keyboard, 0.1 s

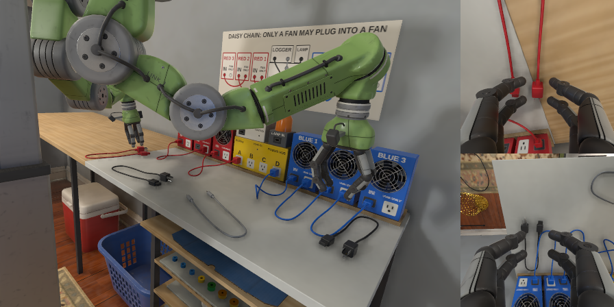R 248 190 523, 6 100 6, -76 0 65, 36, tips 18 -26 146, 18 26 147, -18 26 147, -18 -26 146. L -401 294 1166, 15 98 10, -54 0 84, 37, tips 18 26 147, 18 -26 146, -18 -26 147, -18 25 146. Base. Camera 344, 2 26 97, 100 -9 0

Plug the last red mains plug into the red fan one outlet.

L> f8 w1
